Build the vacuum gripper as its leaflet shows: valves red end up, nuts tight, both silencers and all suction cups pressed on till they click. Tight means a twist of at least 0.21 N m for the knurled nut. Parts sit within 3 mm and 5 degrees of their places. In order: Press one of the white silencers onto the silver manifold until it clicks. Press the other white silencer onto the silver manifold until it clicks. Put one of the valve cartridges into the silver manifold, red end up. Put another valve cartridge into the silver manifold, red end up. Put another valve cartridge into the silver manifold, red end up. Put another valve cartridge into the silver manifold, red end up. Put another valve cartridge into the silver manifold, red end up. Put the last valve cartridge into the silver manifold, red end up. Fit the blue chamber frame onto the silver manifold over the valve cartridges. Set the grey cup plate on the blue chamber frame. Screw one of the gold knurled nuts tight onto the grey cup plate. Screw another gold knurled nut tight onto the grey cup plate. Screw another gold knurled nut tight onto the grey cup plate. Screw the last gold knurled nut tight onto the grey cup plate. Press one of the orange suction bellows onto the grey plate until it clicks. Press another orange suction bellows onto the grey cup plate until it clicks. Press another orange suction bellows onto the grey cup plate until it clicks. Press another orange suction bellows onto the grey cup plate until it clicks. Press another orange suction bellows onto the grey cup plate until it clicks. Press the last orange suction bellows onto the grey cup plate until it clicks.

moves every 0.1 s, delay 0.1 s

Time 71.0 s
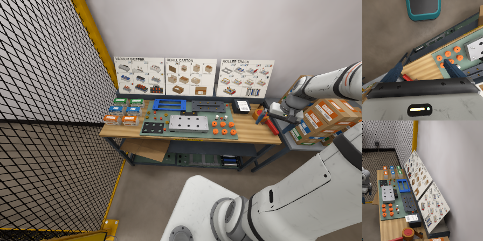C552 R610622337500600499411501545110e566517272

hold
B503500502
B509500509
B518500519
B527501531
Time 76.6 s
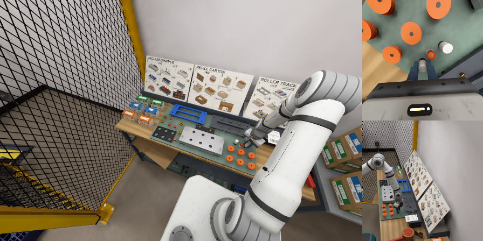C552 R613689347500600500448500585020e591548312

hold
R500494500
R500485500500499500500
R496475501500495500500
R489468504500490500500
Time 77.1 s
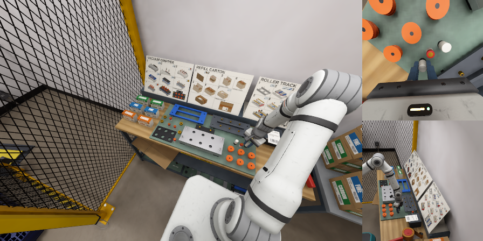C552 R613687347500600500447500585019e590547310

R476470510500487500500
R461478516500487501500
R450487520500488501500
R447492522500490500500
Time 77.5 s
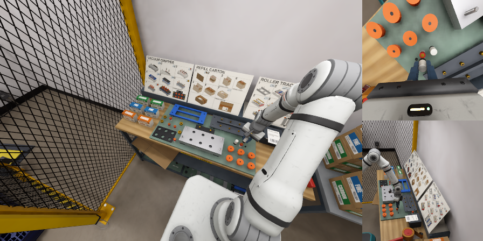C552 R604676351500600500435500576019e581539307

R446495521500491500500
R446496521500491501500
R447497521500490501500
R447497521500490501500
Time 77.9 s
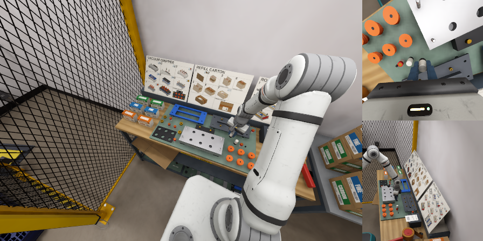C552 R582673359501600500425500566019e568537310

R446497521500490500500
R446497521500491500500
R447498522500492501500
R447499521500492501500
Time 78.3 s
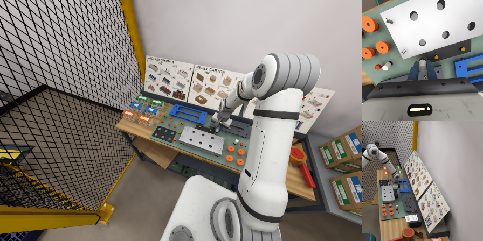C552 R560672368501600500416501555019e555539314

R449500520500491501500
R453501518501489500500
R465503514501490501500
R481504508500492501500
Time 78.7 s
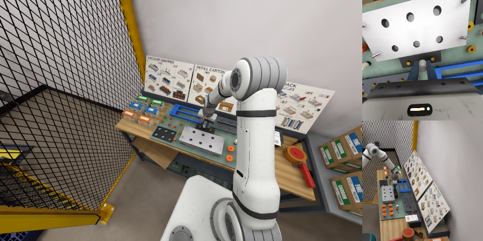C552 R542672375501600500411501545019e544542318

R494503503500495501500
hold
hold
hold
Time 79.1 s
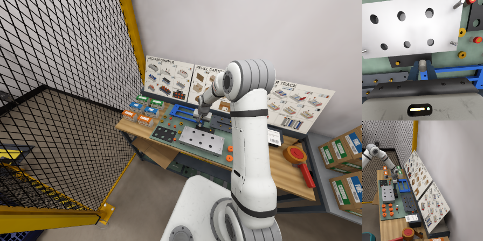C552 R535673378500600500407500536019e542544319

R501503501500500499500
R501506503
R501509503
R501510502
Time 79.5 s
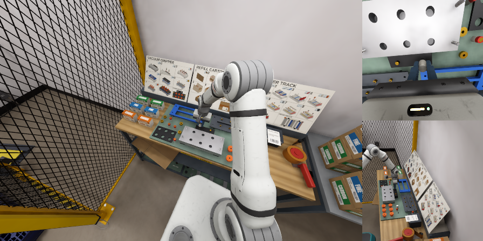C552 R535675379501600500407501536019e541545320

R501510500
R500508500
R500505500
hold
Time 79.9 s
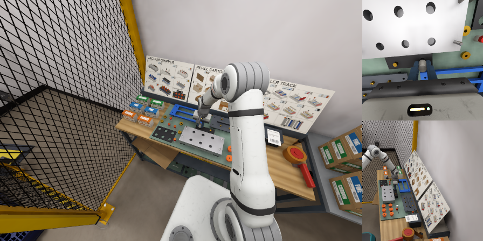C552 R535677380500600500407500536019e541547322

R500505499499500500500
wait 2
R500502499
R500499499
hold
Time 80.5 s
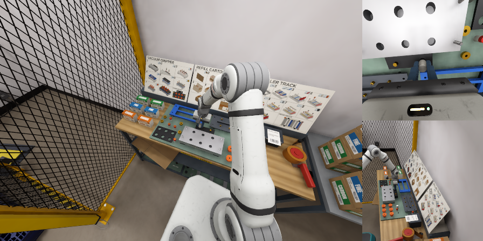C552 R535677380500600500407500536019e541547322

hold
R500499499500500500516
hold
hold
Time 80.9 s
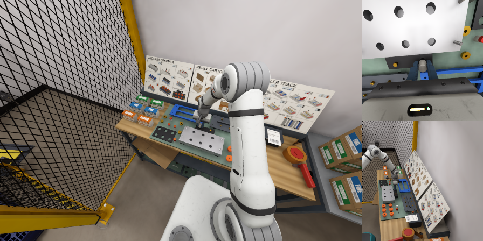C552 R535677379500600500407500536027e541547322

hold
R500498501
R500491500500498500500
R501481500500496500500
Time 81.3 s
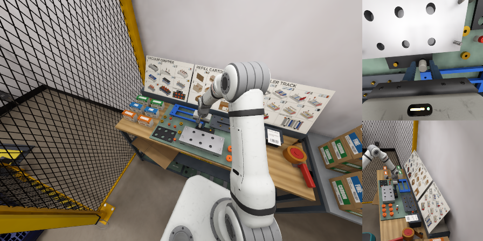C552 R535677379500600500407500536035e541547322

R507469497500492500500
R515464494499488500500
R530476487500486500500
R542495482500487500500
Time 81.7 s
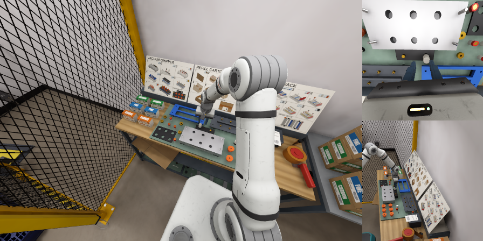C552 R539664378500600500403500523035e544540316

R550508479500488500500
R551510480500489500500
R550511479500488499500
R550511479500488499500
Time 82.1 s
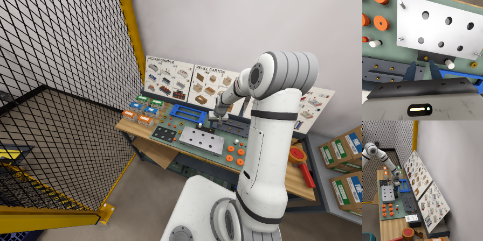C552 R559667369500600500400500506035e553537312

R550511479499488499500
R550510479499489499500
R550510479500489499500
R549511480500489500500
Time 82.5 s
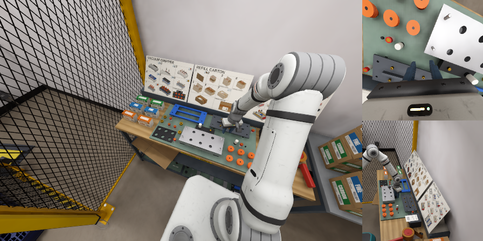C552 R579672361500600500401500489035e565537311

R544514482500489500500
R536516485500490499500
R522516490500492499500
R510513495500495499500
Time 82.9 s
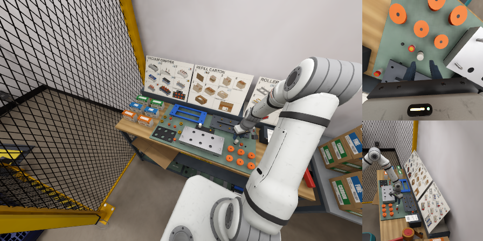C552 R596678354500600500403500475035e576540310

R503508499
R500503500500499500500
hold
hold
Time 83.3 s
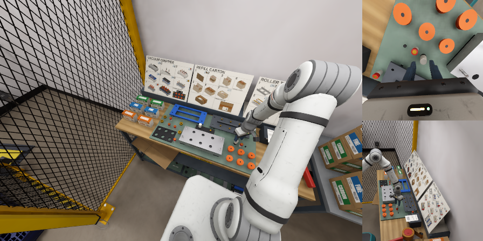C552 R597680353500600500404500471035e579542312

hold
hold
R500505500
R500510499
R499517499
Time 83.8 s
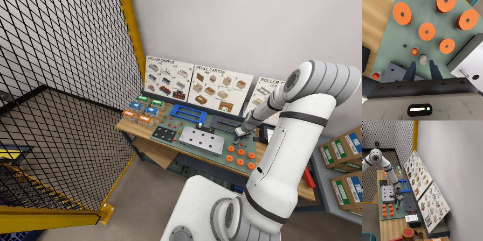C552 R597682354500600500404500471035e579542312

R499519498
R499516499
R499511499
hold
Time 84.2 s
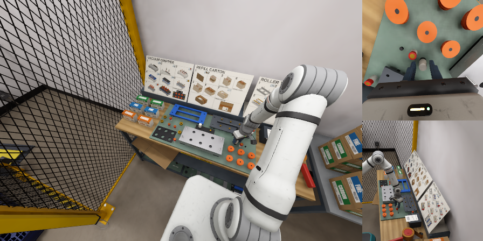C552 R597688353500600500404500471035e580547316

hold
hold
R500500500500500500465
hold
hold
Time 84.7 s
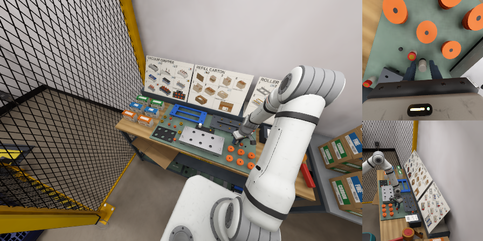C552 R597689353500600500404500471033e581547316

hold
hold
hold
R500498500
R500491500500501500500
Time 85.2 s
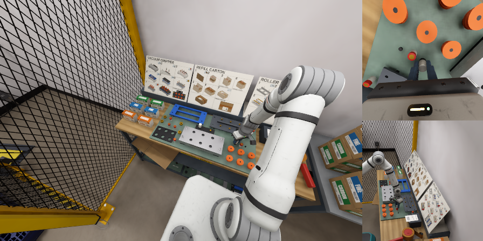C552 R597689353500600500404500471019e581548316

R500483500500502500500
R498474501500507500500
R494470502500513500500
R482472508500517500500
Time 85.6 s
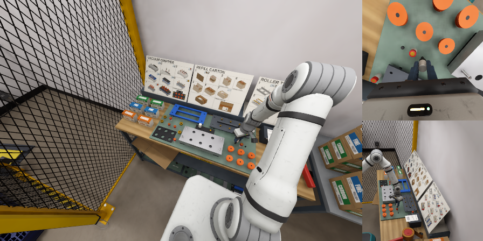C552 R596681353500600500402500478019e579543313

R469479513500517500500
R459486518499516500500
R454489521500514500500
R452491522500512501500
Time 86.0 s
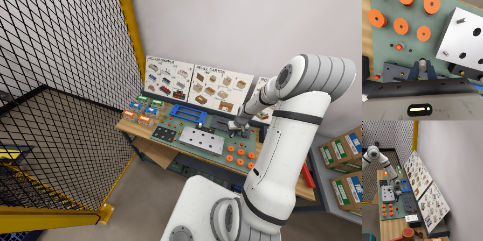C552 R586674358501600500400501499019e570538310

R451493522500511501500
R451496521500512501500
R453497521500513500500
R462500516500513500500
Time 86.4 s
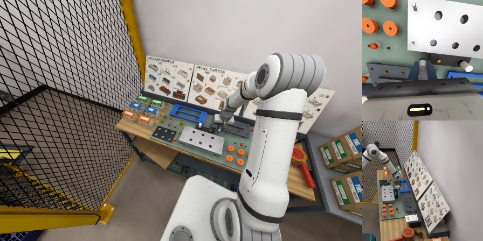C552 R564671368501600499402501518019e559538313

R473502511501513501500
R486503506501510501500
R494502503500507500500
hold
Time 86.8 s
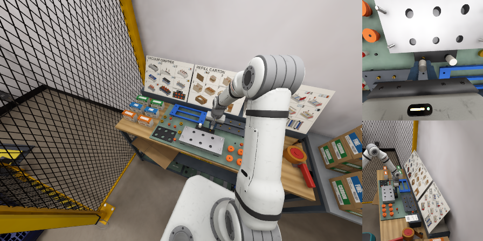C552 R554672372501600500406501534019e552540316

hold
hold
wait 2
R500504499
R500508499
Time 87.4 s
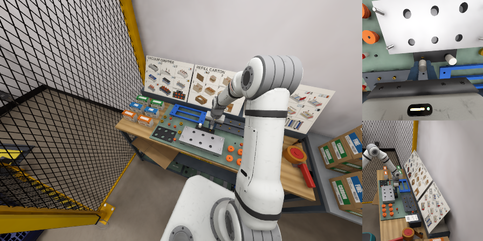C552 R554672372501600499407501536019e552540316

R500512499
R500512500
R500511500
R500509500
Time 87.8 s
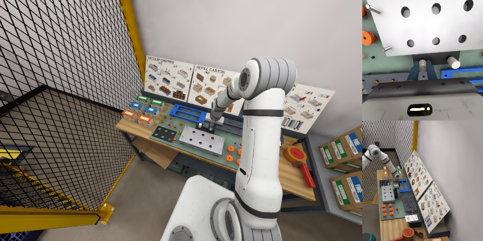C552 R554677372501600499407501536019e552543318

hold
hold
R500502499
R500500499500500500500
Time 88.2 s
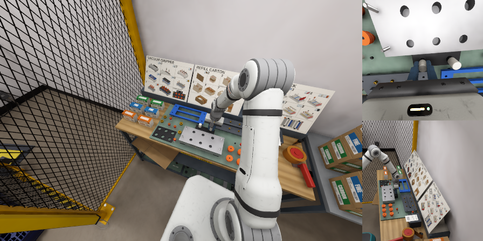C552 R554677372501600500407501536019e552543320

R500499499
hold
hold
R500499500500500500514
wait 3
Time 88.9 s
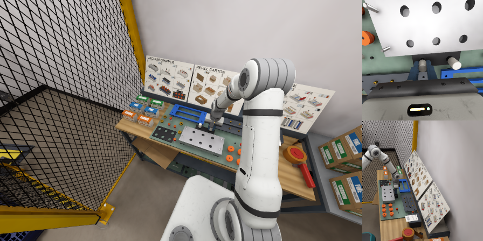C552 R554677372501600500407501536023e552543319

hold
hold
R500495499
R500487500
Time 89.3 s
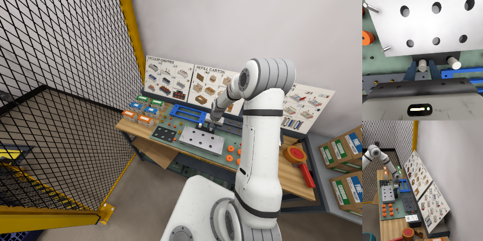C552 R554677372501600500407501536033e552543319

R504476498
R510465495
R522471489
R536491484
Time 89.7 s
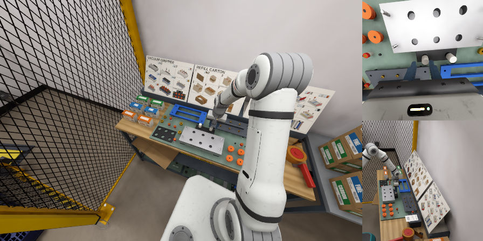C552 R556666371501600500407501536033e553538313

R546510480
R548516479
R548516477
R548516477
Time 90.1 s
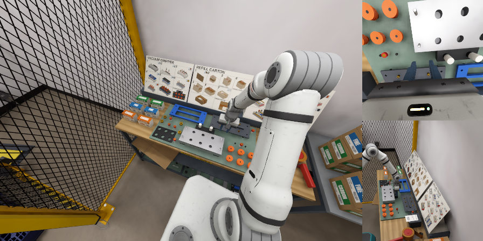C552 R574669363500600500407500536033e562536310

R548518478
R547518478
R545517479
R541516481
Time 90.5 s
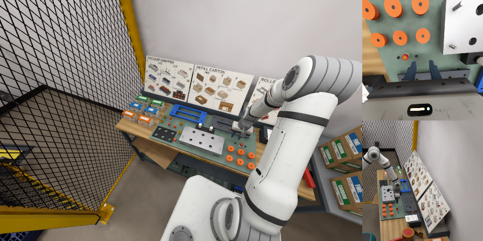C552 R594676354500600500407500536033e574538310

R531515485
R519513491
R508509496
hold
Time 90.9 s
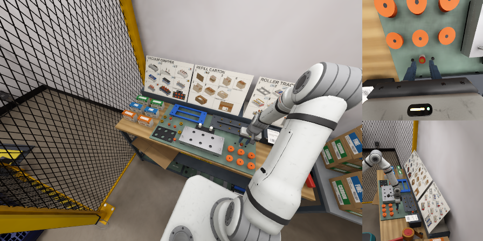C552 R605682348500600500406500535033e583542310

hold
hold
hold
R499506499
R499512499
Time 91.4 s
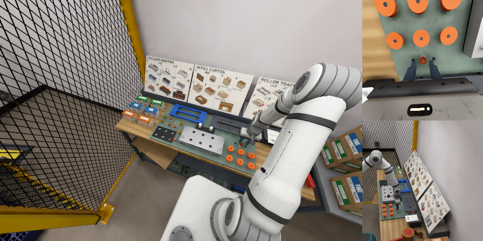C552 R605683348500600500407500535033e584543310

R498514499
R499511499
R499506499
hold
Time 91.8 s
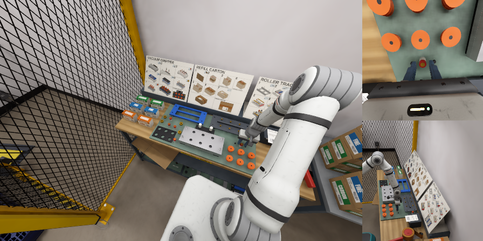C552 R604688348500600500406500535033e585546313

hold
hold
R500499500500500500467
hold
R500500500
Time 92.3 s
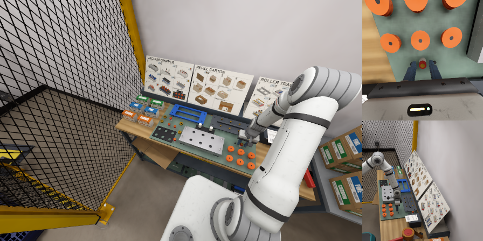C552 R604688348500600500407500535032e585546313

hold
hold
hold
R500495500
R500486500
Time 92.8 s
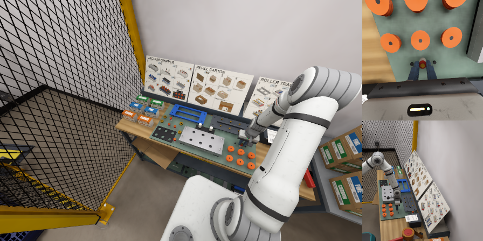C552 R604688348500600500407500535018e585546313

R491476499
R476469497
R461470495
R450478494
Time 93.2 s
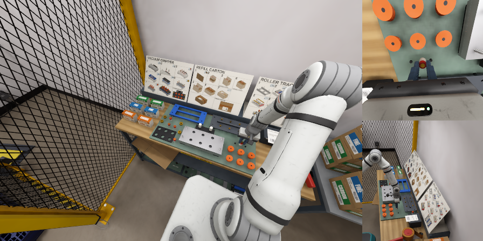C552 R600680348501600500407500536018e580540308

R445486493
R443490493
R442491493
R442493493
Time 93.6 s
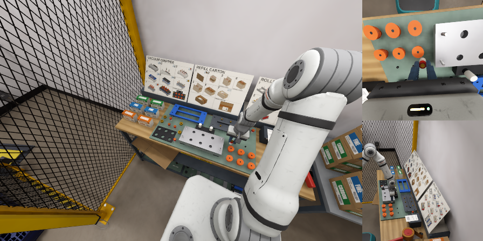C552 R579673345501600500407501536018e567532304

R444496494
R448500494
R459504495
R474508496
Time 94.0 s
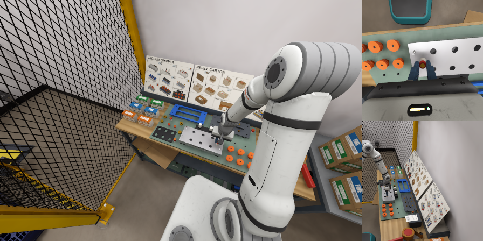C552 R557671342501600500407501535018e553529302

R487508498
hold
hold
hold
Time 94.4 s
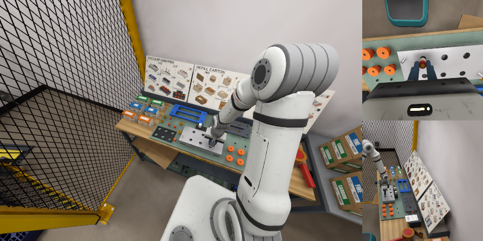C552 R549673341501600500407501535018e549530304

hold
R500505501
R499510501
R499514500
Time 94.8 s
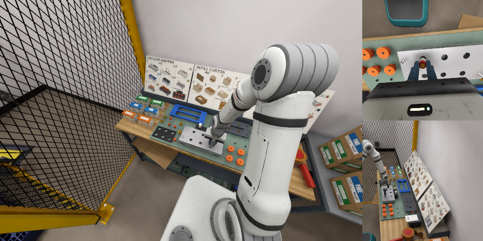C552 R549674341500600500407500535018e549531305

R500514500
R500512499
R500510500
R500506500
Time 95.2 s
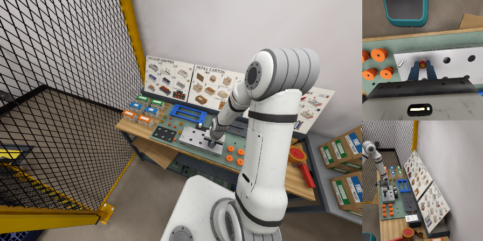C552 R549680341500600500406500535018e549534309

hold
hold
R500501500500500500515
hold
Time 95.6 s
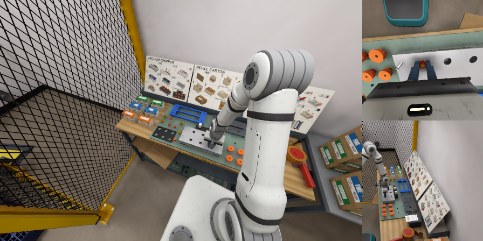C552 R549681341500600500406500535018e549535311

hold
hold
hold
hold
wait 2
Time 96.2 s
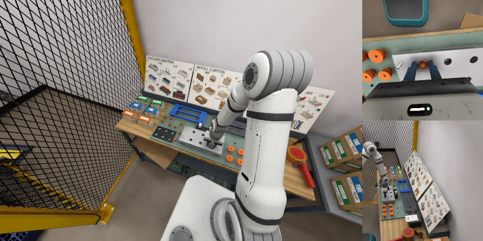C552 R549681341500600500406500535033e549535311

R499495500500502500500
R498486501500505500500
R488477503500510500500
R473472507500515500500
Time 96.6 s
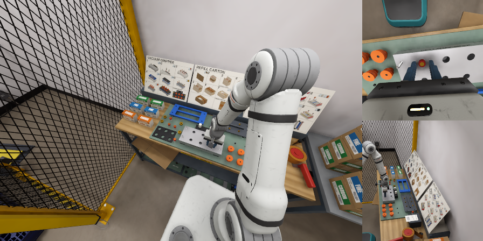C552 R548678341500600500408500540033e549534309

R458476511499518500500
R449485514499517500500
R444493515500516500500
R442497515500516501500
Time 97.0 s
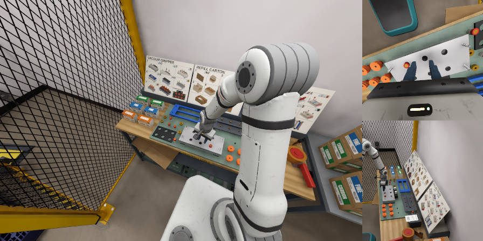C552 R531669346501600499420501560033e541530303

R442499515500516501500
R443499516500516501500
R444502516500516501500
R445508514500518501500
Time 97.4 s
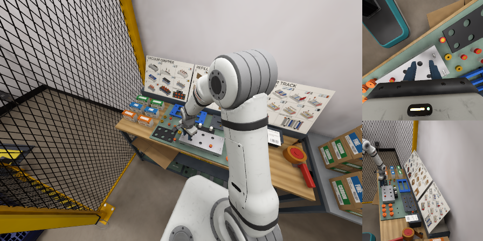C552 R508668353501600499436501577033e528533304

R454518512500518500500
R467530509500518500500
R481533505500514501500
R492527502501510501500
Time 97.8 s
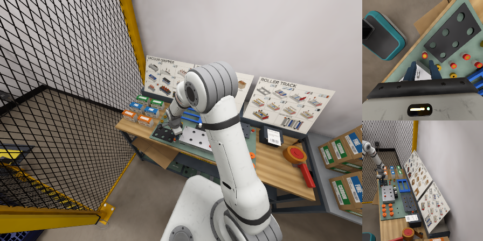C552 R491677357501600499457501590033e517542310

R498516501501505501500
hold
hold
R500499500500500500500
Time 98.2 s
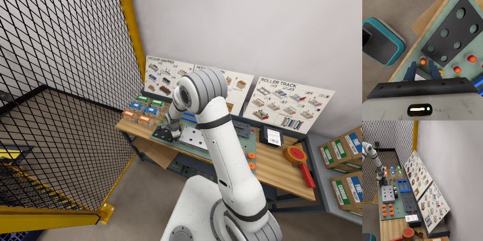C552 R490683357500600500463500593033e514547314

hold
R500500500
R500503500
R500509500
R500513501
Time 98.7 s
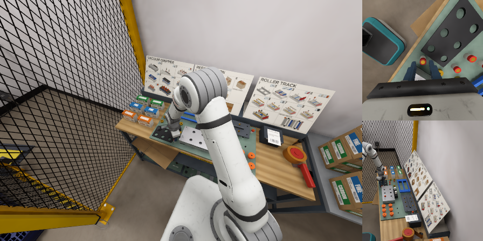C552 R490683358500600500463501593033e514547314

R501513501
R501509500
R500504500
hold
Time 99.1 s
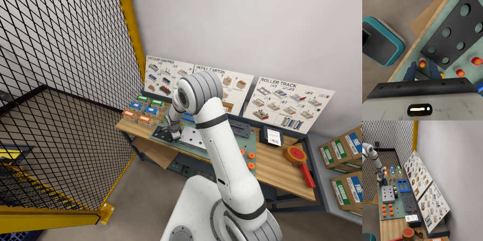C552 R490688358500600499463501593033e512551316

hold
hold
R500500499500500500467
hold
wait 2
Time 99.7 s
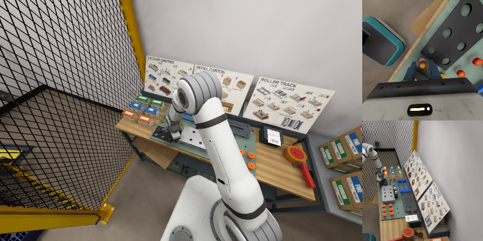C552 R490688358500600499463501593033e512551316

hold
hold
R500495500500499500500
R500486500500496500500
